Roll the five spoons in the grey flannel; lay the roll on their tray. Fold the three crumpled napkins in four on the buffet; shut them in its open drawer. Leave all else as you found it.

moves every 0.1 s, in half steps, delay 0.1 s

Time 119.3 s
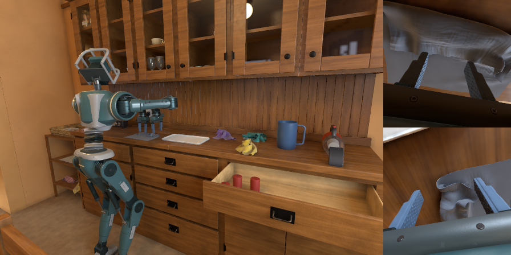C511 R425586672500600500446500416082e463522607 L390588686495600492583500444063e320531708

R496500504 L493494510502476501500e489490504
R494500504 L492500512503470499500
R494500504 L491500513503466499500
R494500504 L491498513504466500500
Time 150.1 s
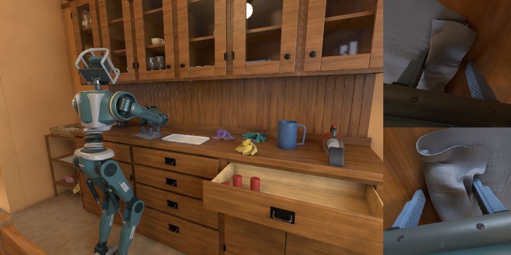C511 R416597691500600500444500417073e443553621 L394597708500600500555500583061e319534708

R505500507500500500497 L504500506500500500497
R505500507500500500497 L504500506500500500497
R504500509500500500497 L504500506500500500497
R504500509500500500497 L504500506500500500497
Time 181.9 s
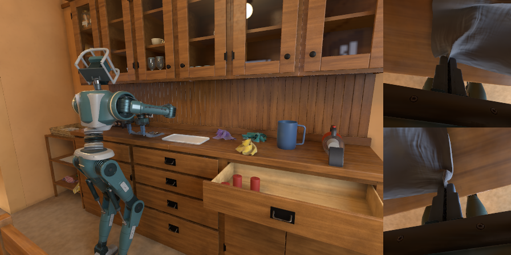C511 R399588656504600506583500444002e459537610 L365588680504600506582500443002e295529710

R496526494493500505500 L496526494494500504500
R496520494496500504500 L496522496494500504500
R497516496497500501500 L497516496
R499514497 L499514497
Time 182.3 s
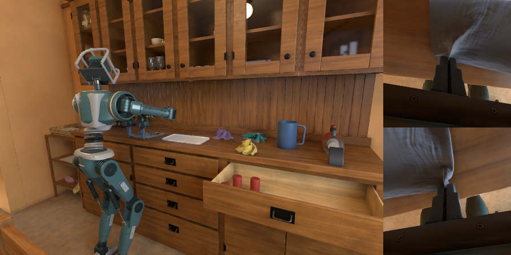C511 R399593655499600501582501443002e459541609 L364594679500600501582500443002e296532710

R498512499 L499512497
R498510499 L500510500
R498506499
R500502500 L500502500
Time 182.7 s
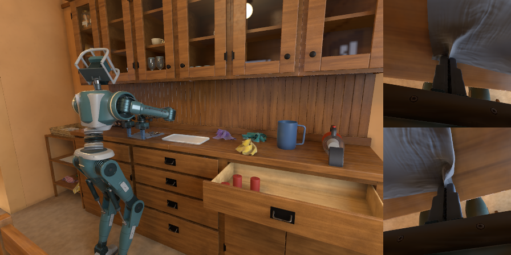C511 R398596655500600500583500444002e458542609 L364596678500600500582500443002e296533709

hold
hold
R503502499500500500510 L497500501500500500510
R506504496500500500516 L496502504500500500516
R507504495 L494502504
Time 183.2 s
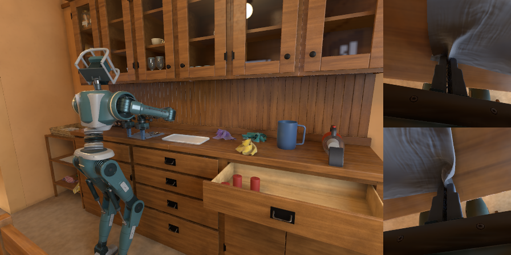C511 R398596654500600500582500443006e458542609 L363597678500600500582500443008e295533709

R504502496500500500510 L494500504500500500509
R504500496 L494500504
R507500495500500500508 L495500506500500500508
R507500495 L496500504
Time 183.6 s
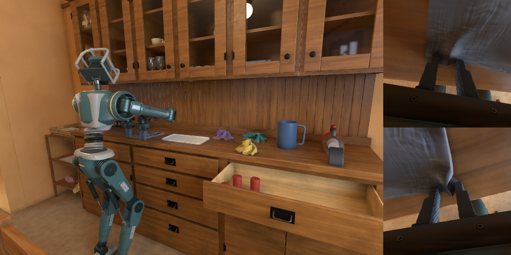C511 R400597653500600500582500443025e459543608 L362597679500600500582500443026e294533709

R506500496500500500509 L494500504500500500508
R506500496 L494500504
R506500496500500500508 L493500505500500500508
R506500496 L494500504
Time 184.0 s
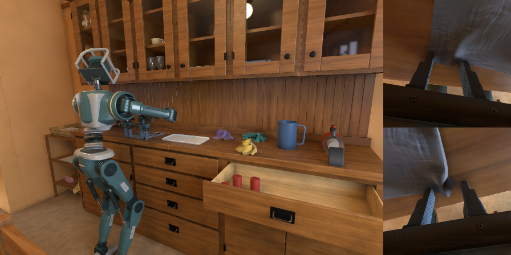C511 R401597652500600500583500444042e460542606 L361597680500600500582500443042e292533709

R506500496 L494500504
hold
hold
hold
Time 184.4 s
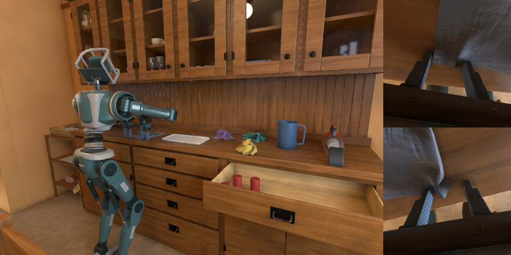C511 R402597652500600500582500443050e461542605 L360597681500600500582500443050e290533709

R500494500 L500494500
R500486500 L500486500
R500476500 L500476500
R500468500 L500468500
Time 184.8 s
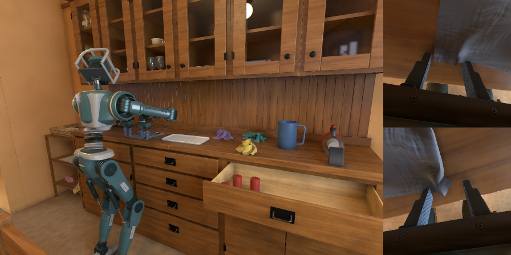C511 R402595652500600500583500444050e461542605 L360595681500600500582500443050e290532709

R500462500 L500462500
R500460500500502500494 L500460500500498500494e501474503
R503468504500506500500 L503470504500494500500
R505482507500512500494 L504482509500486500494
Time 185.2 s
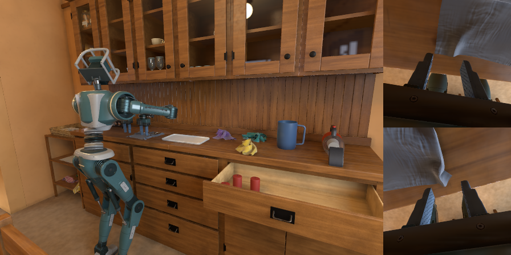C511 R402587652500600501582501443044e462538606 L360587681500600500583500444044e290528710

R511490514500522500500 L511488514500476500500
R514492521500530500494 L515490519500468500494
R516490522500534500500 L516490522500466500500
R516490522500536500494 L515492523500464500494
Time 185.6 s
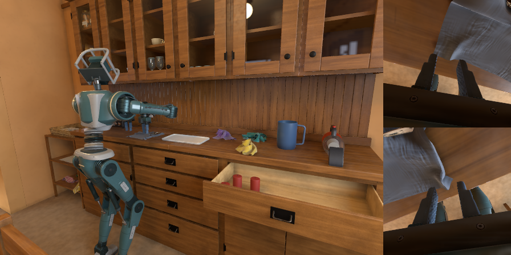C511 R405584655500600500570500429032e462537606 L362584684500600501592500461033e291527710

R516492522500536500500 L516492522500464500500
R518492522500536500500 L516492522500464500497
R518492522500534500500 L516490522500464500500
R516490522500534500500 L516490522500466500500
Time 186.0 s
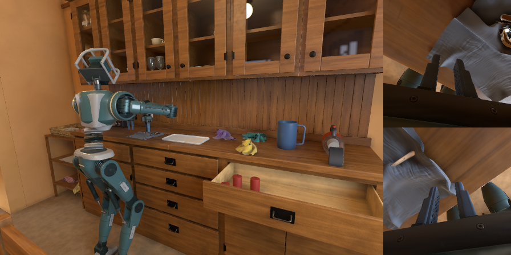C511 R409582660500600500548500413026e461536607 L366582689500600501599500487024e293526710

R516490522500534500500 L516492522500466500500
R516492522500534500497 L515492523500464500500
R516492522500534500500 L515492523500464500500
R516492522500536500500 L516492522500464500500
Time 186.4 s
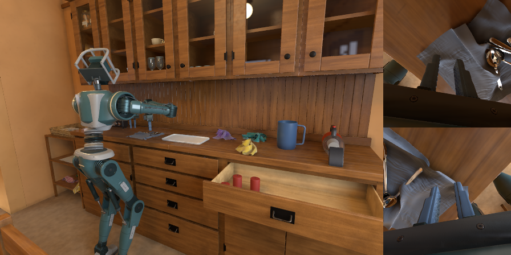C511 R412580665500600500524500403023e461535608 L369580694500600500599500514024e296526710

R516492522500536500500 L516490522500464500500e508490502
R516492522500534500500 L516490522501466498500
R516490522500534500500 L516492522501466498500
R516490522500534500500 L516492522500464500500
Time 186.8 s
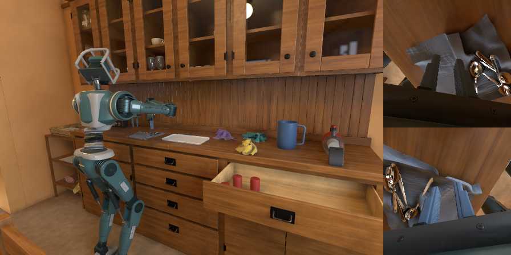C511 R416579669500600500498500400023e460534610 L373578699500600501592500540024e298524711

R516490522500534500500 L515490523500464500500
R516492522500534500500 L515490523500464500500
R516492522500536500500 L514492521498464499500
R516492522500536500500 L514492521500464500500
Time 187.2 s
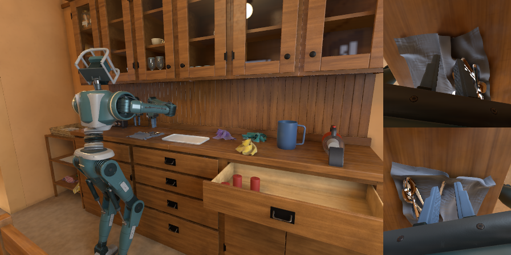C511 R419577674500600500472500404023e459534611 L376576704500600500577500563024e301524711

R515492519500532500500 L514492521500468500500
R513492518500528500500 L515492519500470500500
R511494514500522500500 L511494514500476500500
R506496510500514500500 L506496510500486500500
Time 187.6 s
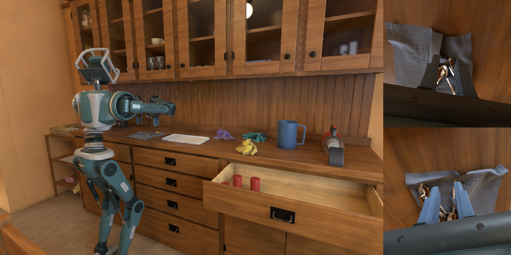C511 R422575678499600500450499413023e458533613 L379575708500600500560500580024e304524711

R504498504501508498500 L503498504500494500500
hold
R500500500500500500500
hold
R498500499500500500540 L502500501500500500540
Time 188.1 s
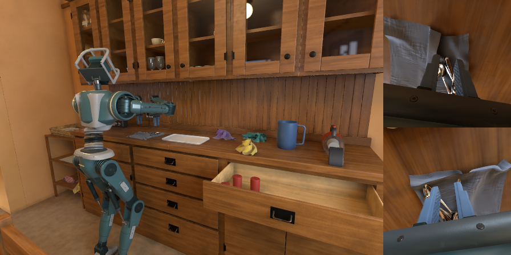C511 R423575679500600500446500416023e458532614 L380574709500600500556500583024e305524711

R496502500500500500540 L505502498501502498540
R491506500500502500537 L509506496501504498539
R485512499 L515512492500508500500e516500499
R480514499500504500500 L521514490500512500500e521496499
